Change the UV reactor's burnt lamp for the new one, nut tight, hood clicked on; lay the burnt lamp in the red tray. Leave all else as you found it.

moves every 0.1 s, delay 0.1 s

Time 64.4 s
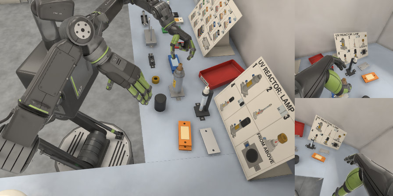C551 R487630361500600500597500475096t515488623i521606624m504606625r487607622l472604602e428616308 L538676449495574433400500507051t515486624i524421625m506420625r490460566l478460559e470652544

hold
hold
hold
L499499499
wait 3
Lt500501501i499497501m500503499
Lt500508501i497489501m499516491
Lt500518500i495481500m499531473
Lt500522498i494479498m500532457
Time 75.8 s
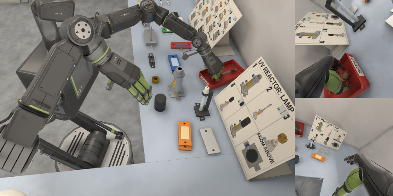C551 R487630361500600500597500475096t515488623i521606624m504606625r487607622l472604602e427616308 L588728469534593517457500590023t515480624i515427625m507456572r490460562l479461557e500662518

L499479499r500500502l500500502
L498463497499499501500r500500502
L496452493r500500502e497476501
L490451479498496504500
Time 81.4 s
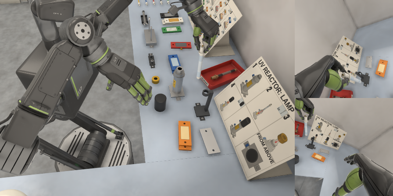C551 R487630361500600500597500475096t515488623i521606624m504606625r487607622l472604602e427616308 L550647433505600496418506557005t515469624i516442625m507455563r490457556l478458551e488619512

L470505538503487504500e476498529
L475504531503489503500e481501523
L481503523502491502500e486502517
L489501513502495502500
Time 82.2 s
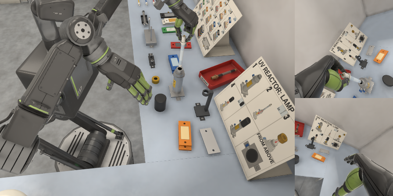C551 R487630361500600500597500475096t515488623i521606624m504606625r487607622l472604602e428616308 L538650448500600500409500541005t515469624i516442625m507455563r490457556l478458551e479620523

L500502502
L501506502500500501500
L501508502
L500508501
L500509500
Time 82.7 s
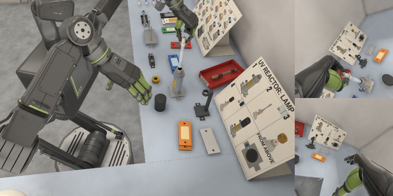C551 R487630361500600500597500475096t515488623i521606624m504606625r487607622l472604602e428616308 L538653449499600500409499541005t515469624i516442625m507455563r490457556l478458551e479621524

L499509500499500500500
L499507500
L499506500
hold
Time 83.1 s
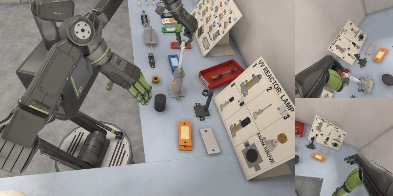C551 R487630361500600500597500475096t515488623i521606624m504606625r487607622l472604602e428616308 L539657449499600499409499541005t515469624i516442625m507455563r490457556l478458551e480623525

L499500500
L499499500
hold
L499500500
L499508500
L499517500
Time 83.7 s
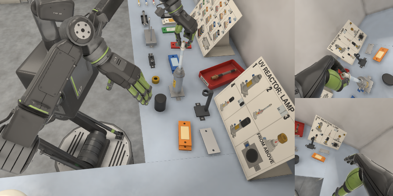C551 R487630361500600500597500475096t515488623i521606624m504606625r487607622l472604602e428616308 L539658449499600499409499541005t515469624i516442625m507455563r490457556l478458551e480624526

L499526500e501506504
L499532500
L499536500
L499536500
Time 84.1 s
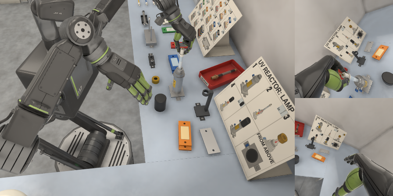C551 R487630361500600500597500475096t515488623i521606624m504606625r487607622l472604602e428616308 L539671449499600500409499541005t515469624i516442625m507455563r490457556l478458551e481628528

L499533500
L499529500
L499523499e503504499
L499517500500499500500
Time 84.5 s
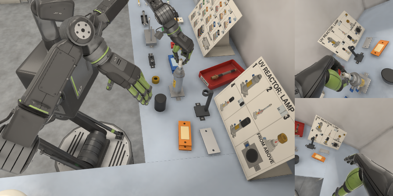C551 R487630361500600500597500475096t515488623i521606624m504606625r487607622l472604602e428616308 L539685449499600499409499541005t516469624i516442625m507455563r490457556l478458551e483632529

L499509500
Lt500485495
L499501501
hold
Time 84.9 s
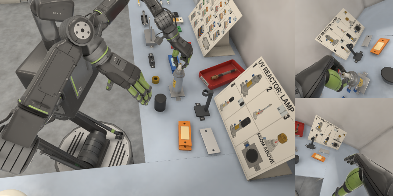C551 R487630361500600500597500475096t515488623i521606624m504606625r487607622l472604602e428616308 L539688449499600499409499541006t516469624i516441625m507455563r490457556l478458551e483633529

hold
Lt500493498i501507498
Lt501500500i500501500
Lt500502500i500498500
Lt500504500i500496500
Lt499510500i499487500m500500502r500501502l500501501
Lt499523500i499472499m500503504r500504504l501503503
Lt500520501i500471499m499500505r500501505l500501504
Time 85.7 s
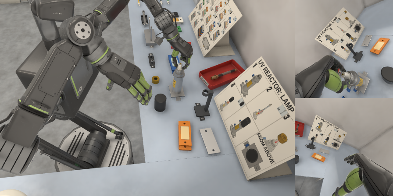C551 R487630361500600500597500475096t515488623i521606624m504606625r487607622l472604602e428616308 L539689449499600499409499541023t515480624i515428625m507456565r490458557l478459552e483633529

Li500484499m499500506r500501503l501502504
Li500497500m499500506r500499505l501501506
Lt500501500m500500506
Li500502501m500500504
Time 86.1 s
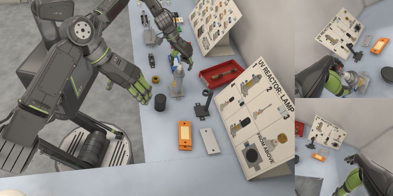C551 R487630361500600500597500475096t515488623i521606624m504606625r487607622l472604602e428616308 L539689449499600499409499541044t516494625i515412625m506457572r490459563l479461558e483633529

Lr500500502
L499495500500499500500
L499487500500496500500r500501501
L497477500501490499500r500501501
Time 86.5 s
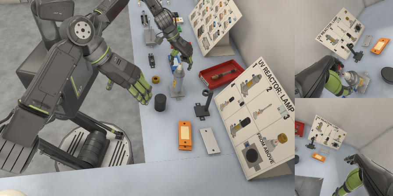C551 R487630361500600500597500475096t515488623i521606624m504606625r487607622l472604602e428616308 L539687449499600499408499538044t515493625i515413625m506456574r490459565l479461559e483632528

L495467502501481499500
L488480506501472500500
L479512513501464500500
L472538517501460500500e510500489
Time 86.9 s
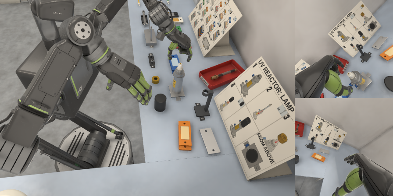C551 R487630361500600500597500475096t515488623i521606624m504606625r487607622l472604602e428616308 L533681452500600500400500499044t515493625i515413626m506456574r490460566l479461559e482625525

L471548519501458500500
L470553520501457501500e526513479
L470553519501457501500
L471550518501460501500
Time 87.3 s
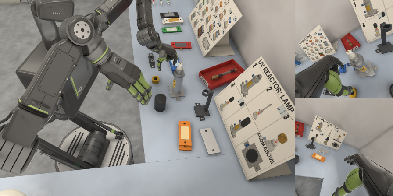C551 R487630361500600500597500475096t515488623i521606624m504606625r487607622l472604602e428616308 L521703460500600499420500440044t515493625i515413626m506456574r490460566l479461559e492630517

L473545517501464501500
L478535514501471501500
L485523509500480500500
L491512505500489500500
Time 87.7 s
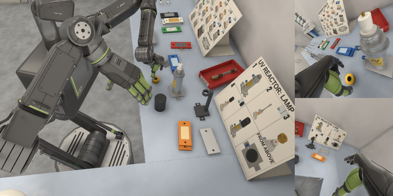C551 R487630361500600500597500475096t515488623i521606624m504606625r487607622l472604602e428616308 L512719466500600500453500412044t515493625i515413626m506456574r490460566l479461559e499637511

L496504503
L499500501
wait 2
Li500499500m500500501
Lt500504500i502494500m500499511
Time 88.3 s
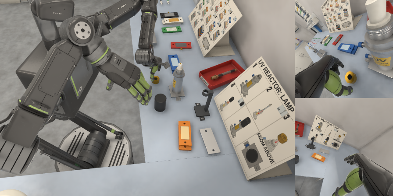C551 R487630361500600500597500475096t515488623i521606624m504606625r487607622l472604602e428616308 L511720466500600500456500410044t515493625i515413626m506456574r490460566l479461559e500638510

Lt500511500i505489501m499486535
Lt500516499i506484499m499463547
Lt500515498i506490499m500443538
Li505493498m501455517
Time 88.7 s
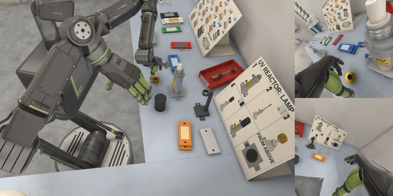C551 R487630361500600500597500475096t515488623i521606624m504606625r487607622l472604602e428616308 L511720466500600500456500410082t515508624i521398625m505424622r490460566l479461559e500638510

Lm501473502
Lm501488500
Li500499500m501493500
hold
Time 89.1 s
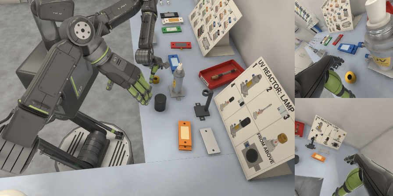C551 R487630361500600500597500475096t515488623i521606624m504606625r487607622l472604602e428616308 L511720466500600500456500410096t515512623i524394624m506395626r490460566l479461559e500638510

hold
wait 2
L499504500t500490502i500505501m500506500
L499510499t500483501i500512501m500512500
L500513499t500484501i500513501m500512500
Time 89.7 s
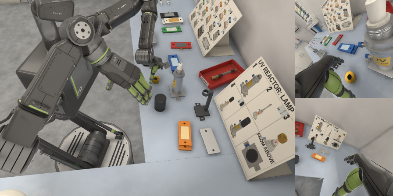C551 R487630361500600500597500475096t515488623i521606624m504606625r487607622l472604602e428616308 L511722466500600500456500410095t515508624i524397625m507397625r490460566l479461559e501639510

L500513500t500489500i500511500m500512500
L499512500i500504500m500505500
L499512500i500504500m500505500
L499508500t500497500i500500499m500501500e503511500
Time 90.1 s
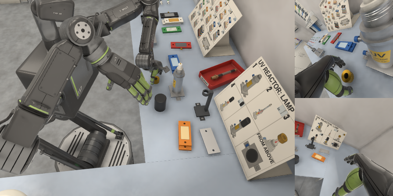C551 R487630361500600500597500475096t515488623i521606624m504606625r487607622l472604602e428616308 L511728466500600500455500410069t515493624i524410626m507410625r490460566l479461559e503643508

L499504500500499500500t500493500i500502500m500503500r500500499l500500499e502511503
Lt500498500m500501500r500500501l500500501
L500500500t500502500i500502500m500502500r500500501
Lr500500501l500500501
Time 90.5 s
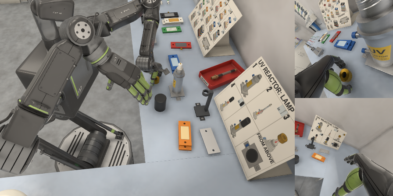C551 R487630361500600500597500475096t515488623i521606624m504606625r487607622l472604602e428616308 L511730466500600500456500410062t515489624i524412625m506412625r490460566l479461559e503646509

hold
hold
Lt500488500i500512500m500512500
L499500501i500513500
Lt500489500i500512500m500512500
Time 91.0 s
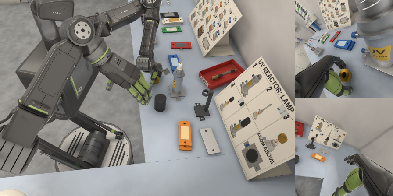C551 R487630361500600500597500475096t515488623i521606624m504606625r487607622l472604602e428616308 L511730466500600500456500410054t515488625i524419625m506418626r490460567l479461560e503646509

Lt500490500i500510500m500511500
L499499500i500504500m500505500
Lt500503500i500504500m500505500
Lt500494498m500504498r500500499l500500499
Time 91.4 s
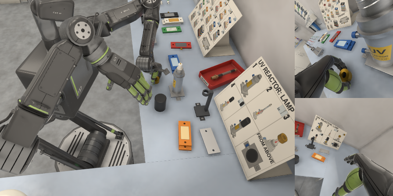C551 R487630361500600500597500475096t515488623i521606624m504606625r487607622l472604602e427616308 L511730466500600500456500410037t515480625i524428625m506428626r490460567l479461560e503646509

Lt501478494i499511498m499511496r500500497l501500498
Lt503463488i498515496m499515494l501500497
Lt504464488i498516495m499516494r500500497
L499495500i498518495m500518494r500500497l501500497
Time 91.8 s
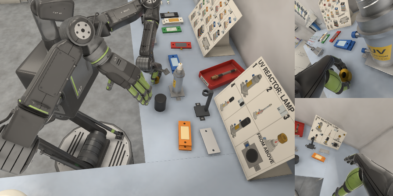C551 R487630361500600500597500475096t515488623i521606624m504606625r487607622l472604602e427616308 L511730466500600500456500410033t515477624i524430625m506430625r490460564l479461557e503646509

L499487500500498500500t504468489i498517495m500517494r500500497
L499475500500495500500t503471491i498515496m500516495r500500497l501499497
L500461500500491500500t502474492i498513496m500514495r500500497
L500451500500489500500t502478494i498512497m500512496l500500498
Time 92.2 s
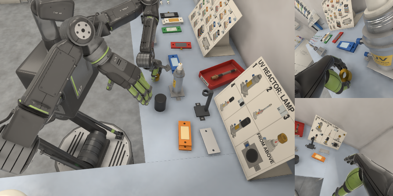C551 R487630361499600500597500475096t515488623i521606624m504606625r487607622l472604602e428616308 L511720466500600500463500407033t515478624i524430625m506430625r490460560l480460554e501641511

L500446500500488500500t502480495i498510498m500511497r500499497l500500498e485467502
L502446498500487500500t502482496i498509498m500510497e482455494
L507445494500484500500t502483496m500509497l500499499e480450485
L518450487501480501500t502484496i499509498r499499499l500499499e487458475
